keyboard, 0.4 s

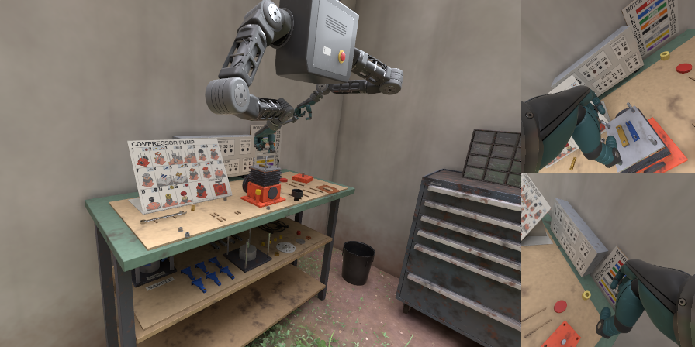R 252 43 1570, -1 100 0, -94 0 35, 25, tips 16 19 106, 16 75 107, 6 43 74, -10 40 66. L 29 187 1147, 0 100 0, 68 0 -73, 29, tips 16 -16 107, 16 -78 107, 6 -43 74, -10 -40 66. Base. Camera 425, 2 24 97, 100 -6 0

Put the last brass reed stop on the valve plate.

L> d1 r4
